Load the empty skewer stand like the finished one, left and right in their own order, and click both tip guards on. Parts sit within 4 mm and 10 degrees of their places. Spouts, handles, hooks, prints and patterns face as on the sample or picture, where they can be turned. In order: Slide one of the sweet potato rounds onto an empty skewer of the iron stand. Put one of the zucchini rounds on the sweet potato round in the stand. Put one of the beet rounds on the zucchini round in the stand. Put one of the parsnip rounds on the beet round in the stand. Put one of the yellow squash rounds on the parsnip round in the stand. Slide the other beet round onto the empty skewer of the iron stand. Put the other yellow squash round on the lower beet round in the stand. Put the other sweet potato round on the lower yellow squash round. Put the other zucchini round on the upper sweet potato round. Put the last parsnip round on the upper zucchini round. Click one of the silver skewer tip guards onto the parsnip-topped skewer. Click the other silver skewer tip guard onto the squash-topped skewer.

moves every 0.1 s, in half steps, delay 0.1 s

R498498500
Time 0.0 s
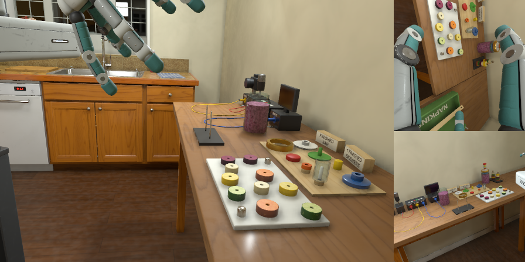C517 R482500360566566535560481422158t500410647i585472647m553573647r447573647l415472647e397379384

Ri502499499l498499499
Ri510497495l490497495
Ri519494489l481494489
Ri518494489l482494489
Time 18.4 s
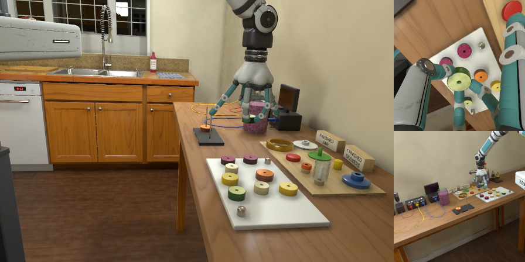C517 R538547445500600499522499402031t500476645i600468640m514519646r486519646l401468640e461423417

R461492599
R461492599
R461496599
R461498599
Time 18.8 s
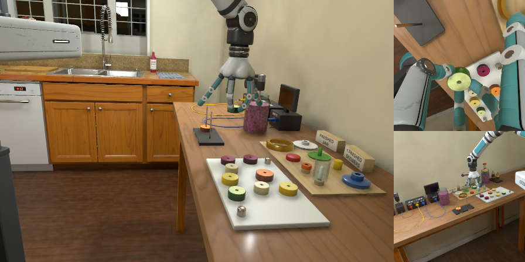C517 R530545468500600499522499402031t500476645i600468640m514519646r486519646l400468640e457423428

R461500601
R459500599
R461500599
R461500599
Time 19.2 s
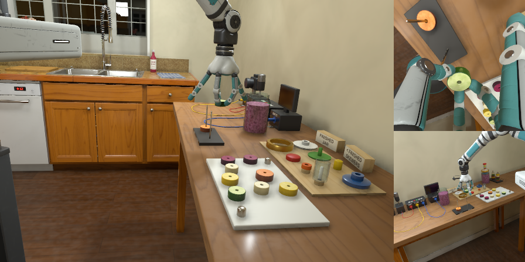C517 R522546491500600499522499402031t500476645i600468640m514519646r486519646l400468640e453427438

R461500595
R464500589
R472500568
R480498544
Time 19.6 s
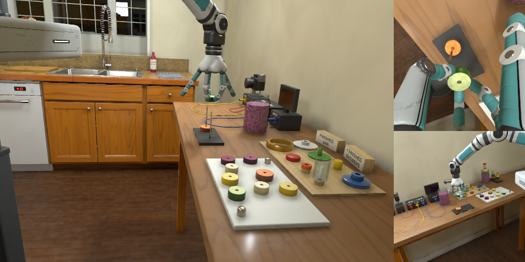C517 R514546512500600499522499402031t500476645i600468640m514519646r486519646l400468640e449434449

R490496521
hold
hold
hold
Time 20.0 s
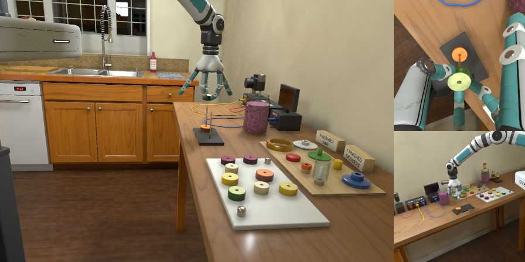C517 R513546516500600500522500402031t500476645i600468640m514519646r486519646l400468640e448437452

hold
R498512498
R498526496
R498526496
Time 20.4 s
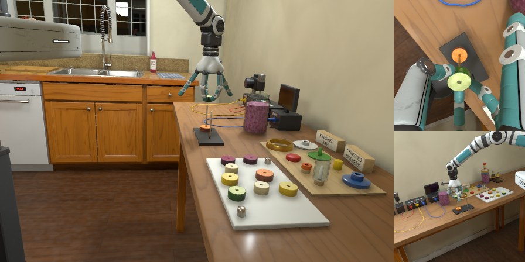C517 R513549516500600500522500402031t500476645i600468640m514519646r486519646l400468640e448438452

R498518496
R498514498
R498516498
R496528498
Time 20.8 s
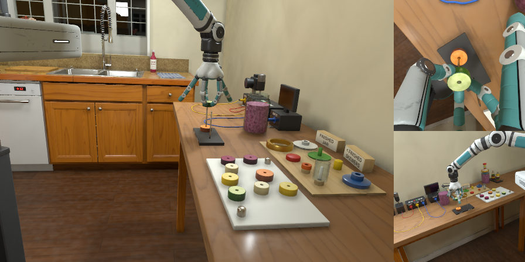C517 R513553516500600500522500402031t500476645i600468640m513519646r486519646l400468640e449441452

R496542498
R498554498
R498560498
R496562496
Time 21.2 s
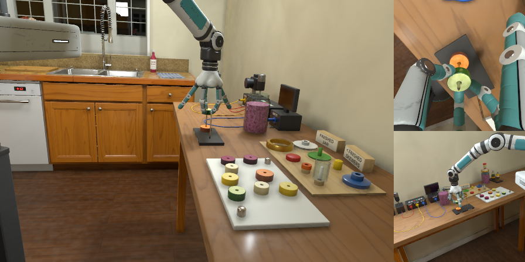C517 R513562516500600500522500402031t500476645i600468640m513519646r486518646l400468640e450447453

R496558496
R496548496
R496536496
R498520496
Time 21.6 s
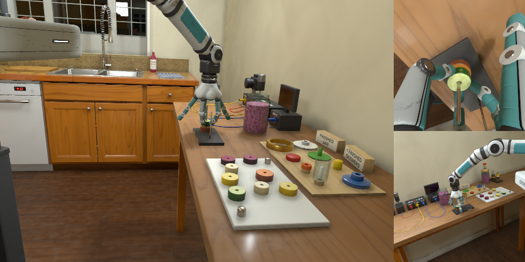C517 R513572516500600500522500402031t500476645i600468640m513519646r486518646l400468640e451455454

hold
hold
R498502498t500509496m494492496r506493496
R498498498t500503499m498497499r502497499
R498496498t500499500m501500500r499500500
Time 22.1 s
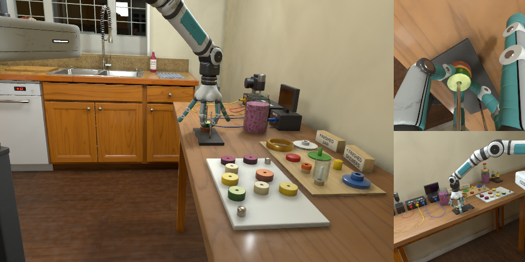C517 R513573516500600500522500402031t500476645i600468640m513519646r486519646l400468640e451457454

R498490498
R496470498t500500499m500500499r500500499
R496444498t500500499m500501499r500501499
R496418498t500498500i501500499m502503500r499503500
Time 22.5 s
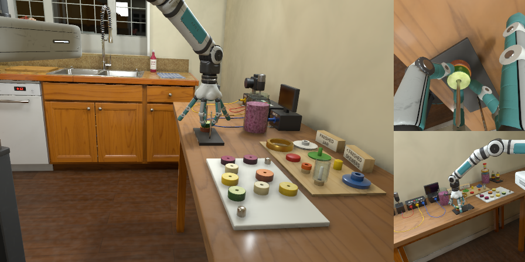C517 R513571516500600500522500402035t500474646i600468640m514520646r484520646l400468640e451454454

R499406492t500492501i506498495m505507501r496507501l494498495
R511414469i507498495m505506501l491497493
R523434440t500495501i509497493r497505500l493498495
R531466418i508497493m502502500
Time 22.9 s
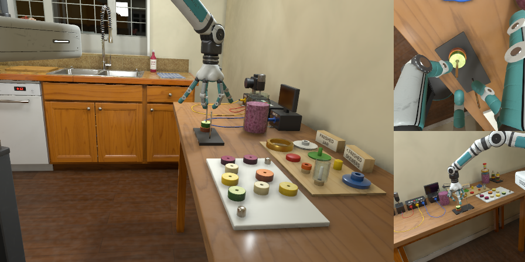C517 R514553513500600500522500402046t500468646i604467637m518525647r482525646l398467638e449440451

R536494409l496499496
R539510405i504499496l495498495
R539514405l494498495
R537516403
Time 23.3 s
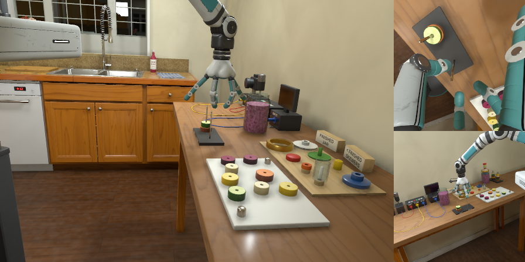C517 R522550494500600500522500402051t500466647i609464632m519527647r480527646l392465633e453432442

R537516405i502499498
R537518405
R538524407
R536528407i504499496
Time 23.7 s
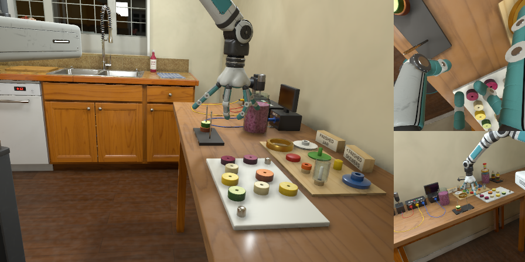C517 R531554473500600500522500402051t500466647i609465633m519527647r480527646l387463629e459431432

R536532409
R534534415
R531532422i502499498
R523526440
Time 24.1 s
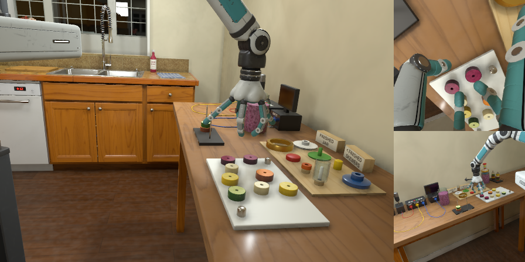C517 R540562453500600500522500402051t500466647i610465632m519527647r480527646l387463629e465435423

R514516459
R506506478i504499496
hold
hold
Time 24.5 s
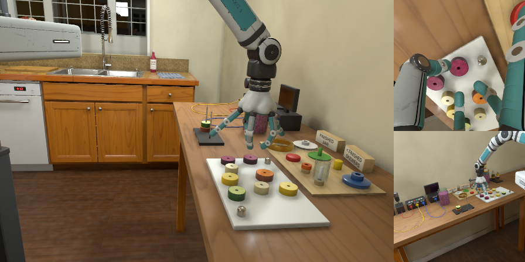C517 R544566444500600500522500402051t500466647i610464632m519527647r480527646l387463629e468439419

hold
R494514499
R492530499
R492542497
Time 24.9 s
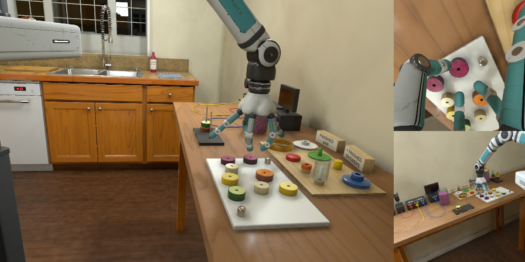C517 R543569444500600500522500402051t500466647i610465632m519527647r480527646l387463629e469440419

R496542498t500502500i503499497m499498500r500499500
R496534498t500505500m497496500r502497500
R498522500
R496510500t500505500m497496500r503497500
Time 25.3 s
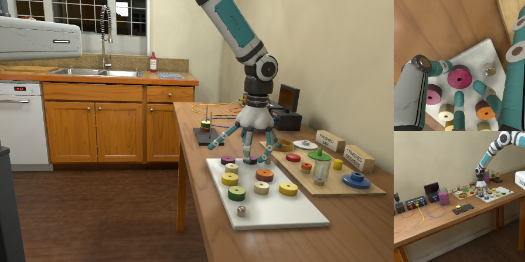C517 R543577443500600500522500402046t500469647i610464632m518525647r481526646l387463629e470446419

Rt500505500m497496500r503497500
Rt500505500m497496500r503497500
Rt500500499m500499500r502497500
R498494498t500499499r502496500
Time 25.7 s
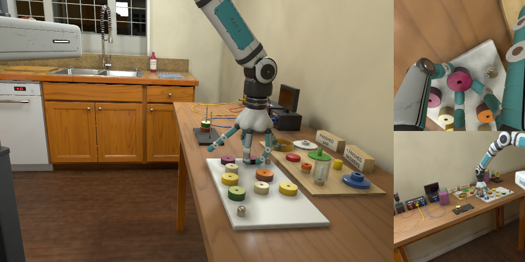C517 R543578444500600500522500402038t500474647i610464632m516522647r484523646l387463629e470447420

R498474498t500509497i502499498m495493497r503496498l501500501
R496450502t500523489i499500500m487483490r510486492l503501503
R491426515t500528484i496501503m484479486r513482488l506502505
R483414533500496500500i494502505r513482488l507502506
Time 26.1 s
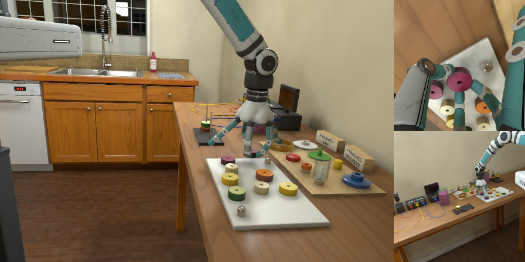C517 R543571444500600500522500402035t500476646i608465633m515521647r485521646l389464631e469443419

R473422558t500525485i495501504m486479486l506502505
R463438577500496500500i497501502l506502505
R460452591500494500500l506502505
R459460595
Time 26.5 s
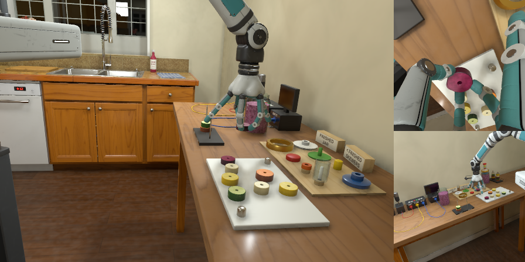C517 R537555459501600500525500403034t500476646i601467639m515521647r485521646l396466637e463431424

R457466595500496502500i497501502
R458470593500494500500i495502503
R455474594
R455478596502496500500
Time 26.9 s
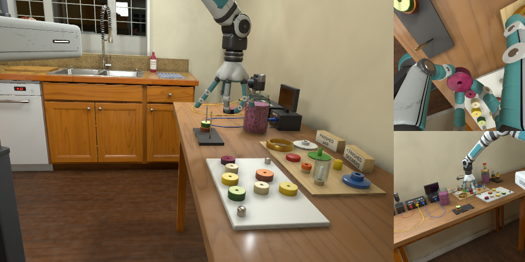C517 R528549480501600499529499404034t500476646i597469641m515521647r485521646l400467640e457428434

R455486598502494502500i497501502
R455492596
R455498594500496500500
R460500589500494498500
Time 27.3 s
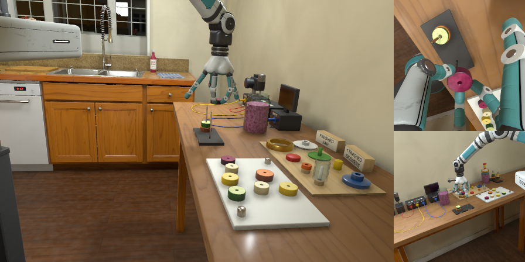C517 R518546502500600500532500405034t500476646i594470643m515521647r485521646l400467640e451431444

R468500567
R476498544502496500500
R488498521
hold
